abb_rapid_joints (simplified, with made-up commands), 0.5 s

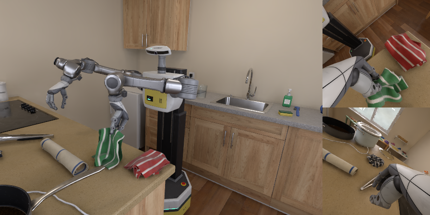R joints 95 59 -78 79 -101 67 -130, 749 -198 1075, 1 5 -100, 100 -9 0, 21, tips 15 32 134, 25 70 135, 6 69 136, -12 70 131. L joints 88 55 -69 92 100 -96 -123, 710 231 1034, 57 0 -82, 82 0 57, 1, tips 17 -41 134, 24 -58 136, 7 -59 135, -11 -52 131. Torso joints 663. Base. Camera 1231 890 1400, -77 -58 -28, -61 79 4
T_ROB_R: MoveAbsJ [95.0,59.4,-78.4,79.0,-101.4,66.7,-130.0], v10, fine, tool0;
T_ROB_R: g_MoveTo 21.5;
T_ROB_R: Set_thumb [15.5,31.9,134.2];
T_ROB_R: Set_index [24.7,69.6,135.4];
T_ROB_R: Set_middle [6.4,69.5,135.6];
T_ROB_R: Set_ring [-11.5,70.0,131.4];
T_ROB_L: MoveAbsJ [87.8,54.9,-69.2,92.5,100.3,-96.4,-123.4], v10, fine, tool0;
T_ROB_L: g_MoveTo 0.7;
T_ROB_L: Set_thumb [17.1,-41.4,133.9];
T_ROB_L: Set_index [24.5,-57.7,135.8];
T_ROB_L: Set_middle [6.6,-58.9,135.0];
T_ROB_L: Set_ring [-11.2,-52.2,131.3];
Set_torso [663.2];
Set_base [0.0,0.0,0.0];

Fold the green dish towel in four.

T_ROB_R: MoveAbsJ [94.9,59.4,-78.4,79.0,-101.5,66.6,-129.9], v10, fine, tool0;
T_ROB_R: Set_thumb [15.7,31.1,134.8];
T_ROB_R: Set_index [24.4,70.3,135.2];
T_ROB_R: Set_middle [6.4,69.4,135.7];
T_ROB_R: Set_ring [-11.5,69.7,130.9];
T_ROB_L: MoveAbsJ [84.2,60.1,-70.7,106.3,96.1,-89.9,-116.1], v150, fine, tool0;
T_ROB_L: g_MoveTo 0.0;
T_ROB_L: Set_thumb [18.1,-54.5,129.1];
T_ROB_L: Set_index [22.9,-49.0,132.5];
T_ROB_L: Set_middle [6.3,-54.3,133.0];
T_ROB_L: Set_ring [-11.2,-52.8,131.2];
Set_torso [664.2];
Set_base [-0.1,-0.1,0.0];
